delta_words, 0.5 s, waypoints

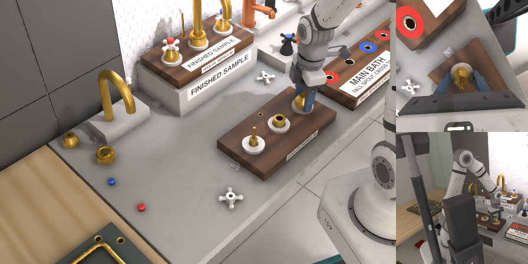R 260 839 935, 0 100 -1, 22 0 -98, 53. Base. Camera 894, -2 71 70, 100 3 0

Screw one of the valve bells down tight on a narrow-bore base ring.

R near 1 ccw 19 close 49 B500500500
